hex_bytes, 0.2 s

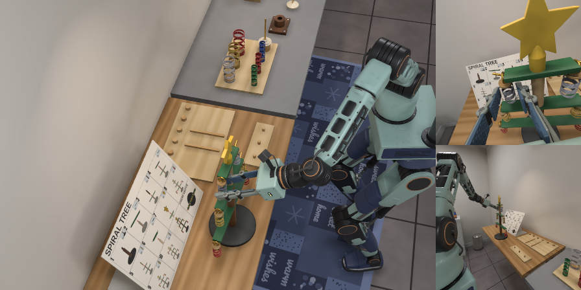R -48 1304 826, -86 48 15, 18 2 98, 38. Base. Camera 2435, -4 80 60, 100 5 0

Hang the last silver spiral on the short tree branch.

800800800800800800B1E800800800
